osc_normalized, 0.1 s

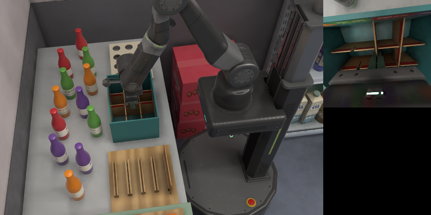R 452 -42 66, 0 0 -100, -1 -100 0, 2. Base. Camera 453 873 1238, -8 -60 -79, -99 14 0

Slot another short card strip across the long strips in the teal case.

[0.000, 0.000, -0.002, 0.000, 0.000, 0.007, 0.53, 0.000, 0.000, 0.000]
